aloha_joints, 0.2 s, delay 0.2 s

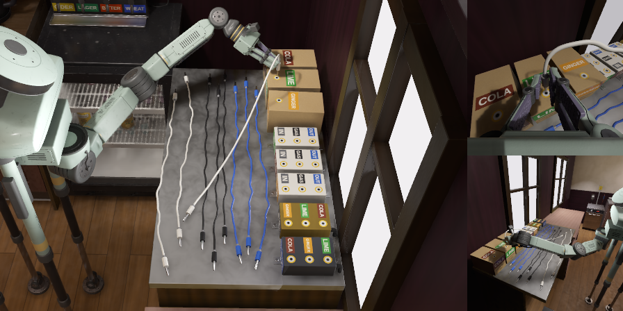R joints -65 95 56 37 66 74 54, 870 426 181, 81 -36 -46, -42 -90 -4, 14. Torso joints 608. Base. Camera 693 -1164 1433, 2 67 -74, 100 0 3
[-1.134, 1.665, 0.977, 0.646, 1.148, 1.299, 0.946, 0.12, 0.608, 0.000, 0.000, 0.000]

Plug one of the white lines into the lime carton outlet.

[-1.135, 1.665, 0.977, 0.647, 1.148, 1.300, 0.945, 0.00, 0.608, 0.000, 0.000, 0.000]
